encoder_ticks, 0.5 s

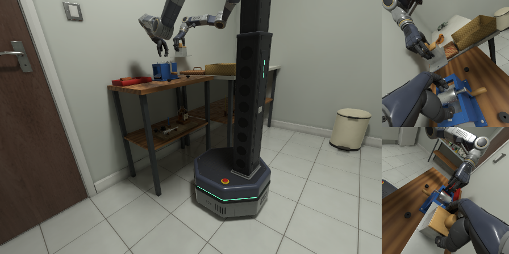R joints 30 68 -63 46 92 -87 -81, 589 -187 1017, 0 0 -100, 0 100 0, 50, tips 15 12 124, 23 77 126, 6 78 126, -10 43 56, -22 42 50. L joints 5 46 -25 60 51 -86 -60, 561 26 982, -2 -1 -100, -18 98 -1, 45, tips 15 -18 124, 24 -78 125, 6 -78 125, -10 -40 65, -21 -39 59. Torso joints 702. Base. Camera -515 916 950, 64 -67 -37, -74 -67 -6
2394,2821,1336,2572,3093,1063,1126,50,15,12,124,23,77,126,6,78,126,-10,43,56,-22,42,50,2101,2574,1769,2736,2633,1072,1371,45,15,-18,124,24,-78,125,6,-78,125,-10,-40,65,-21,-39,59,702,0,0,2048

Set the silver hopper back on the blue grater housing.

2296,2807,1337,2612,3072,1133,1243,36,16,42,118,22,63,123,6,62,122,-10,43,55,-21,41,51,2199,2437,1799,2953,2540,1049,1572,37,15,-19,124,24,-77,125,6,-75,125,-11,-40,66,-20,-39,60,704,0,0,2048
